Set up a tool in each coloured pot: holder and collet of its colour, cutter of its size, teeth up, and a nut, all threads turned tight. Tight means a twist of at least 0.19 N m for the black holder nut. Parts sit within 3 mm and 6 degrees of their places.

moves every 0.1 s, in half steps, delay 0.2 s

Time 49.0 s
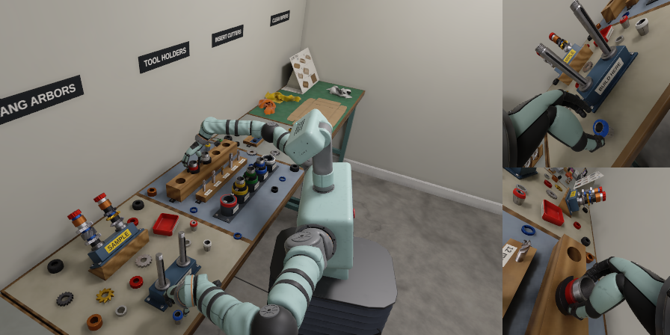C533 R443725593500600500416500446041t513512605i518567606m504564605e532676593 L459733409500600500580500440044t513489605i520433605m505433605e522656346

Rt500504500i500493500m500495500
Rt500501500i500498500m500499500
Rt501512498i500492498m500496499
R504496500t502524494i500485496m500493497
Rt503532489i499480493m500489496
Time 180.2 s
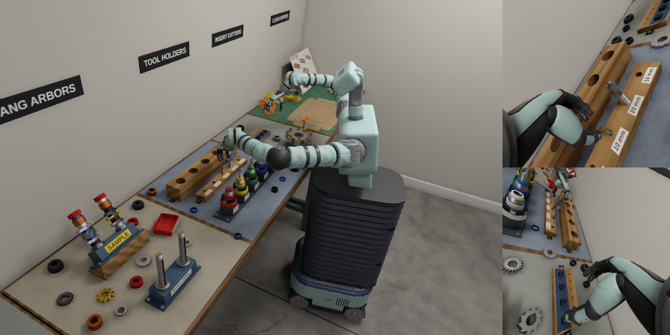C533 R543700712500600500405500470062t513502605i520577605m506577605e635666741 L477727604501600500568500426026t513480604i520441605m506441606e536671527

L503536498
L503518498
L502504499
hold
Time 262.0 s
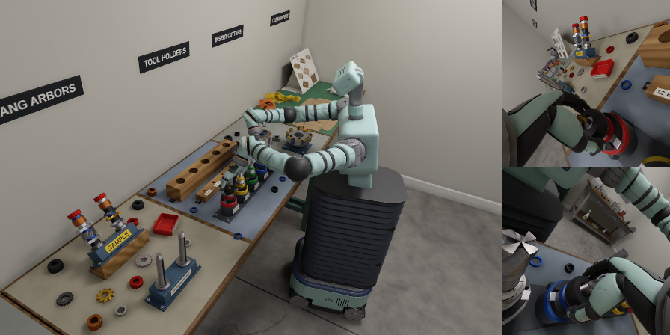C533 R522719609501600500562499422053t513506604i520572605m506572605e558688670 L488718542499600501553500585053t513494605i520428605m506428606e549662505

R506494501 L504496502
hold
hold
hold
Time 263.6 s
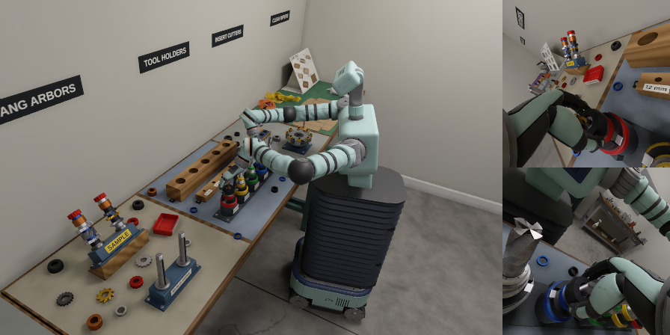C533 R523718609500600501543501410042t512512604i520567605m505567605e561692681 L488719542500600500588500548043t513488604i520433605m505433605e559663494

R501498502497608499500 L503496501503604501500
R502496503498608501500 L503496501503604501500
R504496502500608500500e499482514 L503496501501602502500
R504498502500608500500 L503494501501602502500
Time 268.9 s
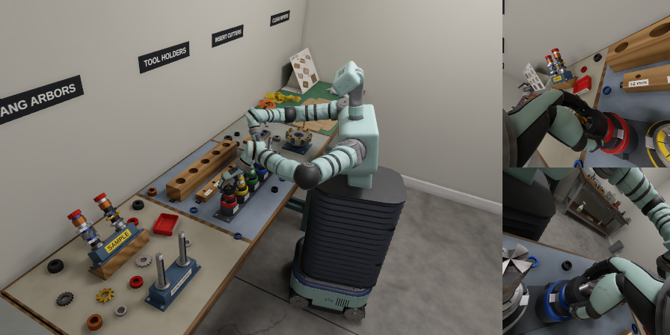C533 R523719608500600501518501402042t512512604i520567605m505567605e562694686 L488719542501600500598499521043t513488604i520433605m505433605e563664490

R506496501499600498500m500489498 L503496501502602499500i499512498m500512497
R506496501499600498500e501484513 L503494501500602500500
R504496502498598501500 L503494501500602500500
R506496501501598502500 L503496501502602499500
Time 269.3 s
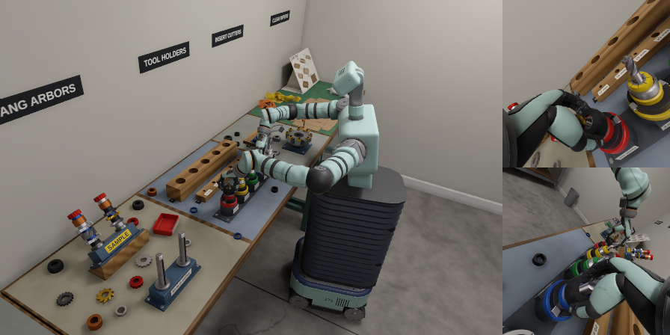C533 R523719608500600501454501411042t512512604i520567605m505567605e564692693 L488719542501600500589499454043t512488604i520433605m505433606e568663487

R506496501500600500500 L503494501503604501500
R504496500500600500500 L504494502501604502500
R504496500501600502500 L504494502500604500500
R503496501503600501500 L504494502500598500500
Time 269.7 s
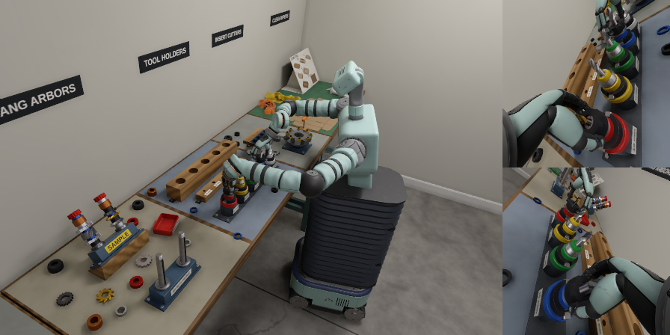C533 R523719609501600500403501475042t512512604i521567605m505567605e560682686 L488719542500600501522500402043t514488604i520433605m505433605e557673494

R503496501503600501500t509521496 L504494502498560501500
R503494501503594501500 L504494500498520501500
R503494501501560502500 Lt495479496i499510499
Rt510521496i497488498
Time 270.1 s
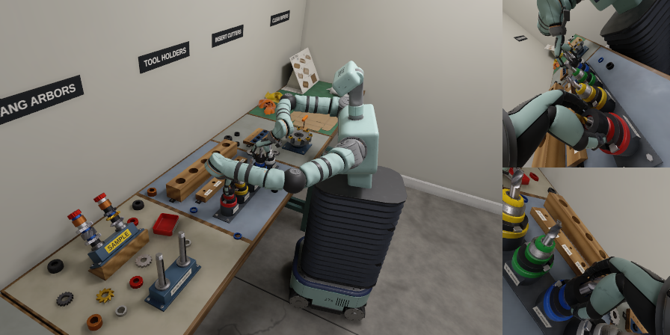C533 R523719609500600500412501547042t509512604i521567605m506567606e557666669 L488719542500600501466501406042t518488605i520434605m505434605e549677504

Lt493480496
Rt513521496m499488497
hold
hold
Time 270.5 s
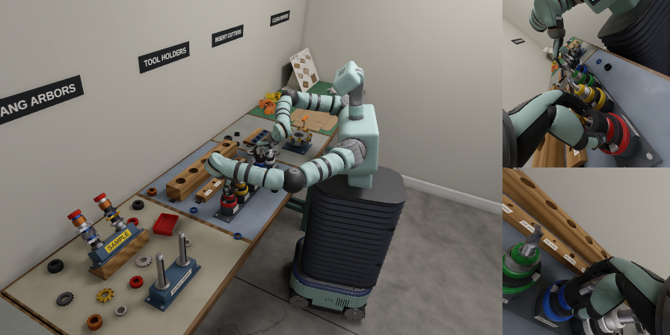C533 R523719609500600500421500561042t508512604i521567605m506567606e557664667 L488719542500600501466501406042t517488605i519433605m505434605e548677504

Rt507511499i499494500m500494499 Lt496490499i500505500m501506499
R502496499500498500500t499500500i501500500m501500500 L503496501497496499500t501500500i500501500m500501500
R502496499500486500500t500499500i500501500m500501500 L503496501497484499500t500501500i500499500m500499500
R503496501500470500500t500499500i500502500m500502500e498536527 L503496501498468501500t500501500i500498500m500498500
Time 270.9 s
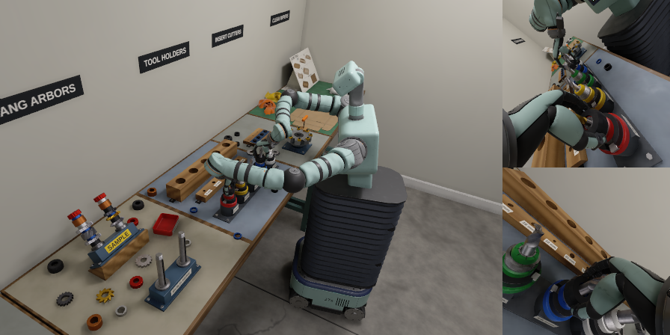C533 R523719609500600500421500561043t509512604i521567605m506567606e557664667 L488719542500600501467501406043t517488605i520433605m505434605e549676504

R503498501500440500500t500498500i500502500m500502500 L503498501500438500500t500501500i500498500m500498500
R503498501500414500500t500497500i500503500m500503500 L503498501500408500500t500502500i500498500m500498500
R504496502500402500500t502495500i499504500m500505500 L503496501498396501500t499504500i500496500m500496500
R505496504500398500500t503497500i499503500m500503499 L504494502499394503500t497503500
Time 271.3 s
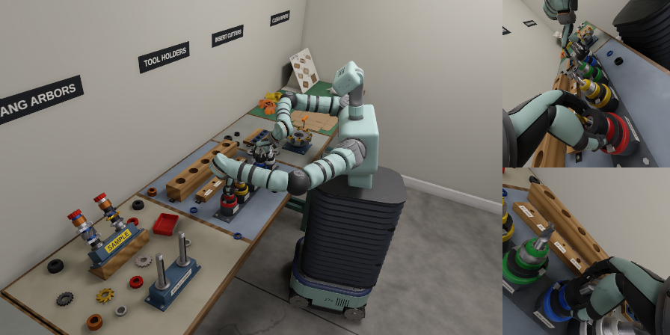C533 R523719608501600500405501530048t508510604i521569605m506570606e557676678 L488719541501600500503500400047t517491605i520430605m505431606e557674494

R503498505498398501500t503498500i499501500m500501499 L504496502501394502500m500498500
R500500504498398501500t503500500 L504496502501394502500t497501500i500500499
R501498502500398500500 L504498502501394502500i500501500
R500498500500400500500 L504496502501394502500t499500500
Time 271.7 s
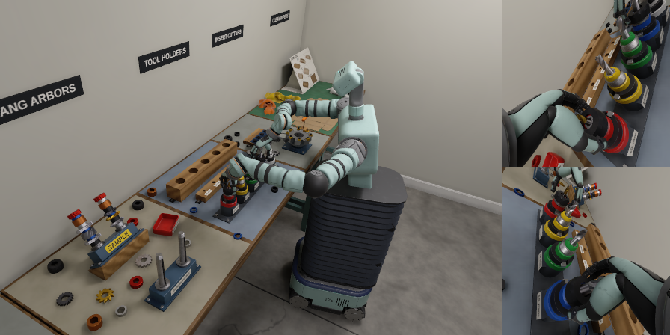C533 R523718609500600501411501455054t511506604i520572605m506573605e563689691 L488719541501600499574499433054t514493605i520427605m505427606e567666487

R500498500497398499500e504528491 L501494502501394502500
R501496502497398499500 L500496500501392502500m501500500
R501498502500398500500 L501496502498392501500
R503496501500398500500 L501496502498392501500
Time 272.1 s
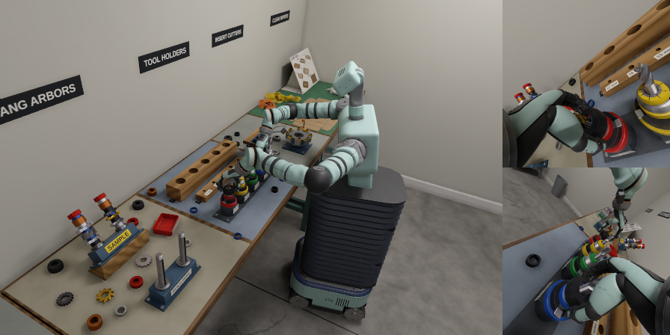C533 R523719609500600501468501405053t512506604i520572605m506572605e564694690 L489719542501600501600499507054t513494605i520428605m505427606e563665490

R503496501498398501500 L501496502498394501500
R504496500498398501500 L504494502497402499500e438484571
R504496500500398500500 L504494502497438499500
R504496502501406502500
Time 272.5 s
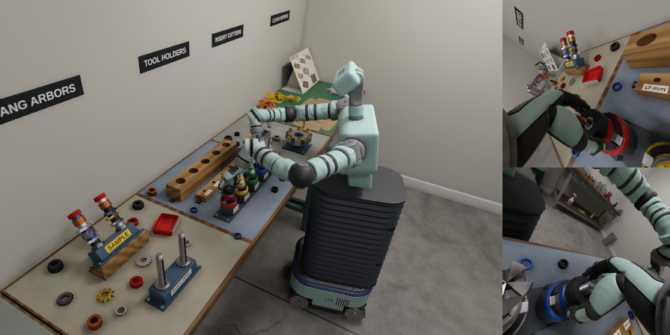C533 R522719609500600500544500410053t512506604i520572605m506572605e559690676 L488719542500600501564500577053t513494605i520428605m506428606e550665503

R504496500501442502500
R504494500501480502500
R505496504501496502500
hold
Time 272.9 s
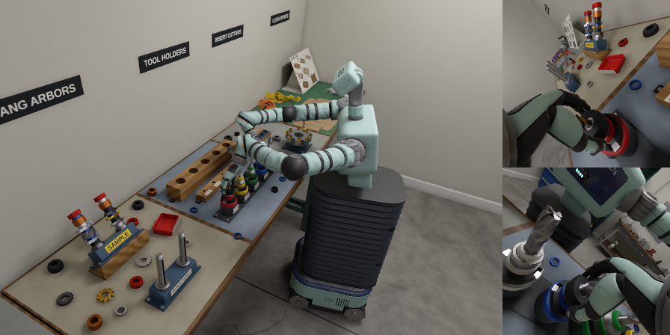C533 R523719608501600499584499445053t512506604i520572605m506572605e557684664 L488719541499600500549500587053t513494605i520428605m506428606e548664505

hold
hold
Rt500506500i500495500m500495500 Lt499496500i500505500m500505500
hold
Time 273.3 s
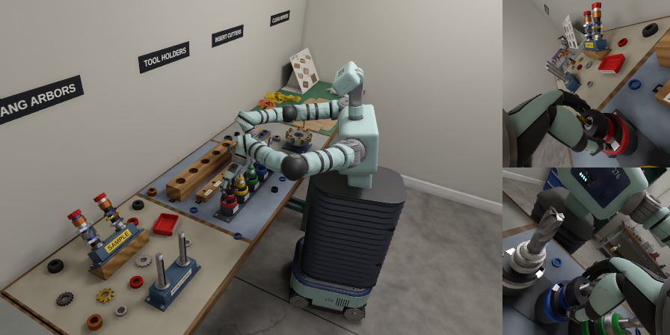C533 R523719609500600500585500447053t512506604i520572605m506572605e557683664 L488719542500600500550500587053t513494605i520428605m506428606e548664505

Rm500495500 Lt500496500m500505500
Rt500499500i500495500m500495500 Lt500501500i500505500m500506500
Rt501500500i500500499m499500500 Li500505500m500506500
Rt501508500i500497500m500497500 Lt500497500i500501500m500502499
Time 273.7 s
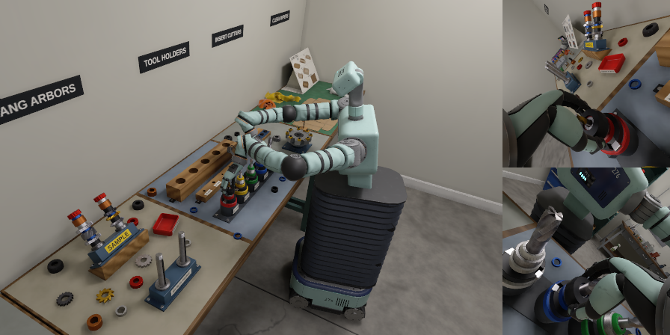C533 R523719608500600500585500447046t512509604i520568605m506568605e557683664 L488719542500600500550500587047t513491605i520432605m506432606e548664505

Rt501517498i499494499m500494499 Lt501488499i499504499m499505498
Rt501523496i499490499m500491498 Lt501480497i499508498m499508497
Rt501521496m500491498 Lt501479496i499510498m499510497
Rt501521496i499489499m500489498 Lt502479496i499512498m500512497
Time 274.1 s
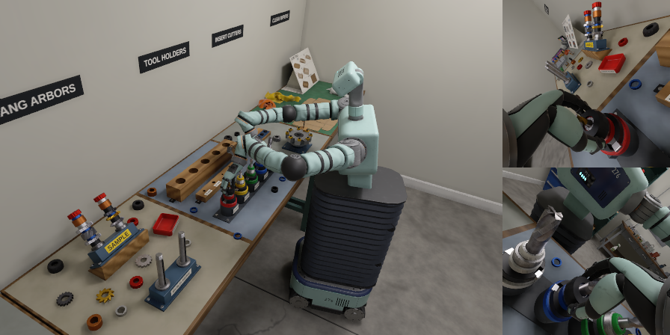C533 R523719608500600500585500447044t513511604i520567605m505567605e557683664 L488719542500600500550500587044t512490605i520434605m505434605e548664505

Rm500489497
R506496501500502500500 L503494501500502500500
R504496502500506500500 L504496502500506500500
R504496502500510500500 L504496502500510500500
R504496502500520500500 L504494502500520500500
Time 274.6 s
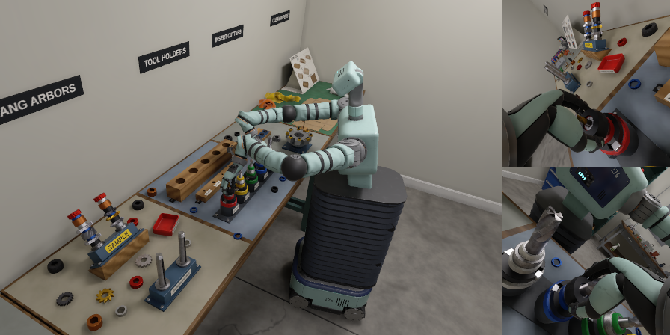C533 R523719608500600500583500445043t513511604i520566605m506567605e557684664 L488719541500600500551500586042t513489604i520434605m505435605e549664505

R503496501500532500500 L502494503500532500500
R503496501500548500500 L502496503500552500500t498479496
R503498501500566500500 L502496503501582502500
R503498501498578501500t507522496e517538562 L501496506501602502500t494479496i500513498m501510498
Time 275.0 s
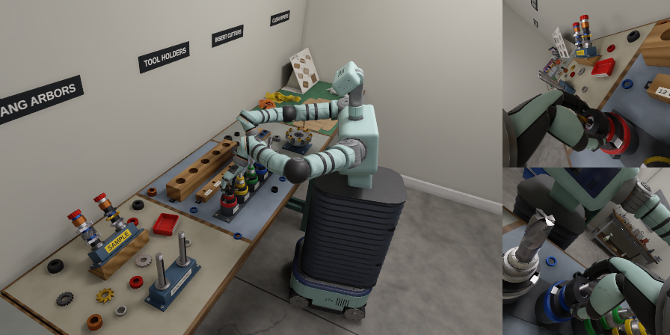C533 R523718608500600500568500427042t509511604i521566605m506567605e558687671 L489719541501600500571500571042t517489604i519434605m504436605e552665500

R502498503498582501500 L504496502500608500500t492480496
R505496504500582500500t512521496i498490498m499490498 L507496500500608500500t488480496
R505496504500582500500 L509496495500608500500t485483496i500509498m501513496
R504496502498566501500t516520497i497488498m499487497 L506496491501608502500t492484497i499508499m501512497
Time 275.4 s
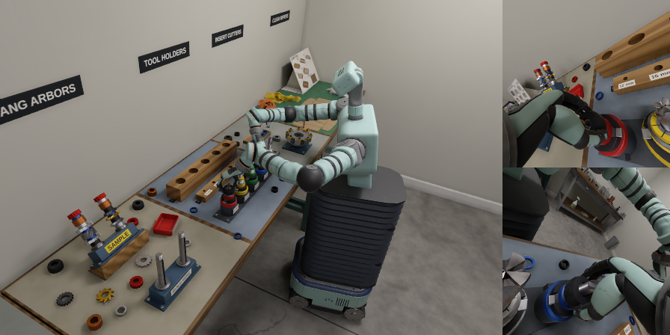C533 R522719608500600500523500403041t504513603i521567606m506567605e561692682 L488719543501600500599499511037t523485604i520436605m504434606e561665491

L502496485501606502500
R502498499500510500500 L498498485501606502500
L496498486501606502500
L497496488501608502500t486488497i499510498m500515496
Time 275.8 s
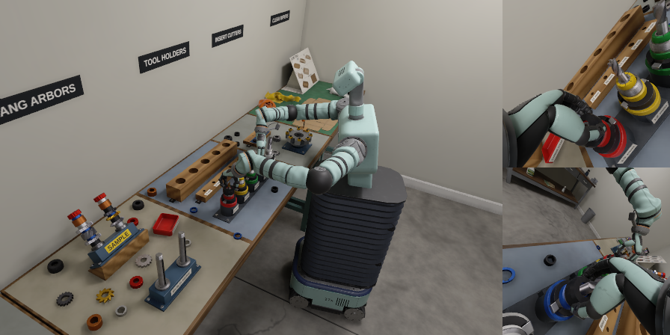C533 R523718609500600499486499401042t510513604i521567605m506568605e564694690 L489719543501600500570499429025t529476602i519440605m505436605e566667488

L497498488500608500500
L493500488502584499500t484496500i500510498m499514496
Rt512520496m499487497 L492500486500542500500
Li499509498m499513497
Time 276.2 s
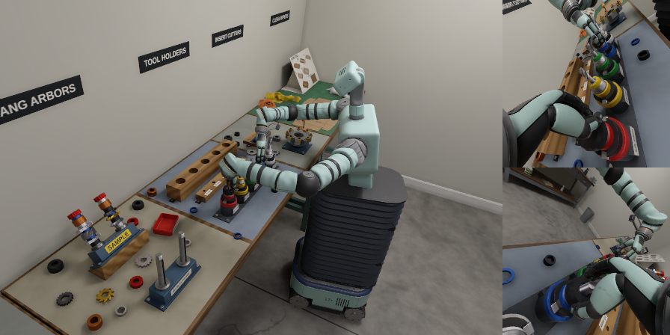C533 R523718609500600499486499401042t510513604i521567605m506568605e564694690 L490718544500600500510500400007t532461597i519444604m506440605e559674493

hold
L493498485500500500500
hold
hold
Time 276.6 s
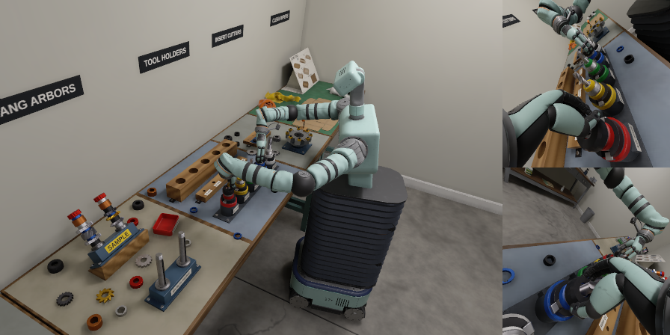C533 R523718609500600499486499401042t511513604i521567605m505568605e564694690 L490718544500600501499501400003t532459597i519445604m505441606e555676496

R501494497t506510499i498493499m500493499 L491494485t485506504i500505499m500510497
R501490497502500499500t499500500i500499500m500499500 L491490485t484518507i500495501m501499499
R501482497502496499500t500499500i500501500m500501500 L492486486498494501500t482533508i500483501m501486500
R501474497500490500500t500499500i500501500m500501500 L493482485498486501500t482539508i501479500m501483499e501482497
R501466497501480502500t500498500i500502500m500502500 L494480487499478498500t480542506i500482499m500484499
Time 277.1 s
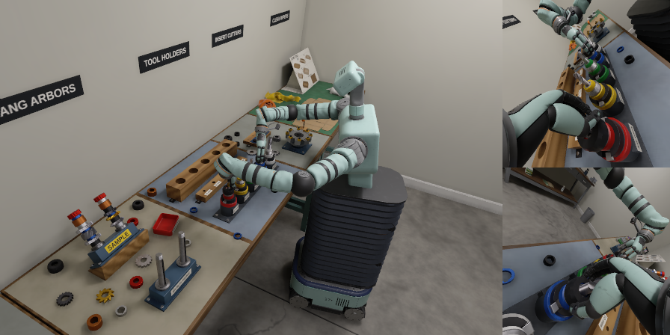C533 R523718609500600499486499401044t511512604i520568605m505569606e563693690 L490718544500600501499501400004t532459596i520444605m505441606e555676496

R499458498503470501500t501492500i500507500m500507500 L494476494502472499500t479536499i500491499m500492499
R501450502500466500500t501490500i500508500m500508500 L501466502500466500500t492513498
R507444503500468500500m500505500 L508460505500464500500t499500500
R507440507500482500500t501496500 L508462505500466500500t503493501
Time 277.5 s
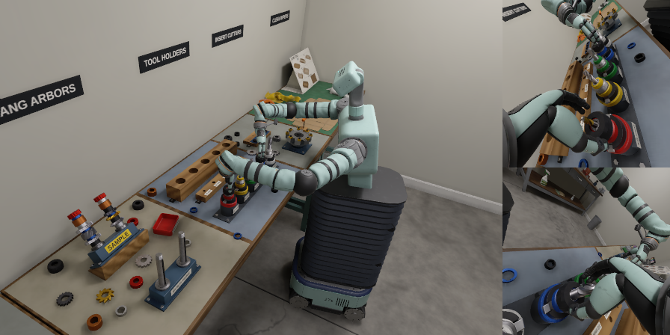C533 R522711608500600500501500400049t511510604i520571605m505571606e561688687 L488714541500600500515500401064t513500604i520423605m506423605e558671494

R498442513500498500500 L506468501500466500500
R487456532500514500500 L503474501500464500500i500500501
R477470554500526500500 L500476500500464500500
R472490569500532500500 L501476502498466501500
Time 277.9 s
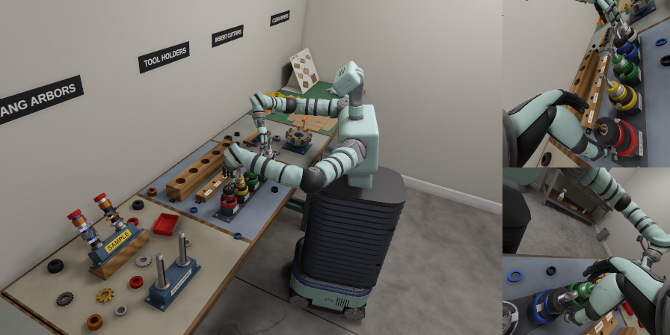C533 R522699610500600500515500401062t512502605i520577605m505576606e559680685 L489706542500600500541500409064t512499604i520423605m506423605e563666490

R469506576500536500500 L502476503498468501500i500501500
R468516578500536500500 L504480502500474500500
R469524576500536500500 L503486501500482500500
R468528574501536502500 L503492501500490500500
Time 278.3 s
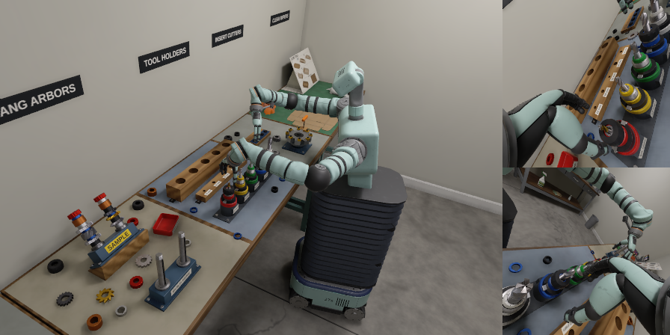C533 R515697625500600500488500401062t512502605i520577605m505576606e564679698 L488701542500600500565499424063t513498604i520423606m506423605e567661488

R468528574501534502500
R470528573500534500500
R471528574500536500500
R471526574501536502500
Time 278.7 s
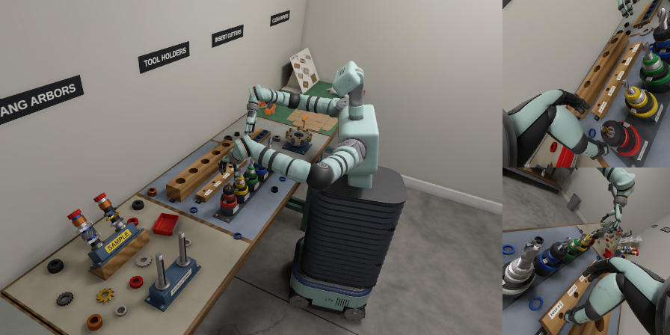C533 R508703640500600500466500406062t512502605i520577605m505576606e568682705 L488700542501600500570500429063t513498604i520424606m506423605e567661488

R470526573501536502500
R470528573500536500500
R469528576500534500500
R469528576501534502500
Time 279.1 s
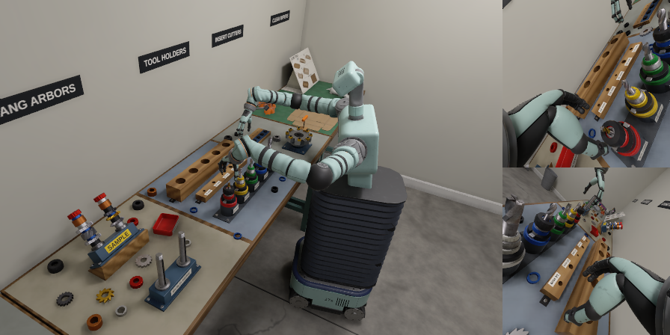C533 R500710658500600500438500421062t512502605i520577605m505576606e575685713 L488700542501600500570500429063t513498604i520424606m506423605e567661488

R470526573501536502500
R470526573500536500500 L503496501
R470528573500536500500
R470528573501536502500
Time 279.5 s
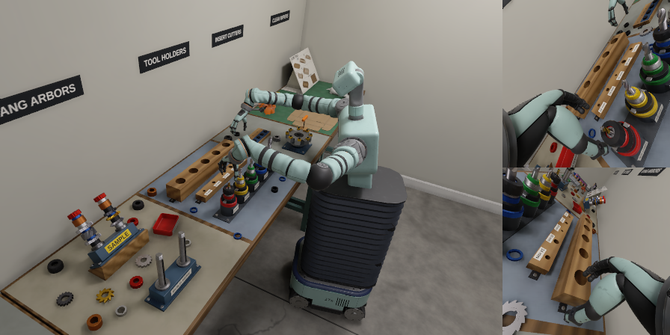C533 R493717672500600500422500438062t512502605i520577605m505576606e577687715 L488701542501600500570500429063t513498604i520424606m506423605e567661488

R470528573503534501500
R470528573503534501500
R469530571501536502500
R471536567501536502500
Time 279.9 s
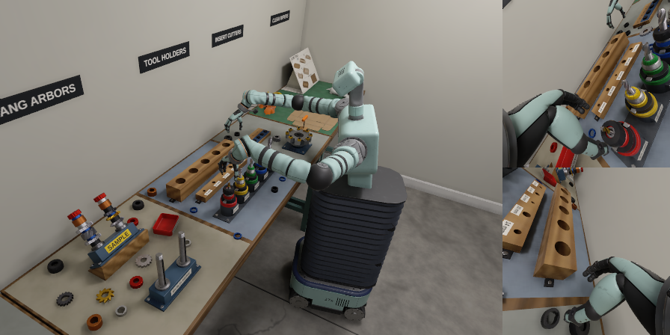C533 R486723689501600500408500461062t512502605i520577605m505576606e578688716 L488700542501600500570500429063t513498604i520424606m506423605e567661488

R476540557501532502500
R485538537501526502500
R494532518501518502500
R500518504501510502500
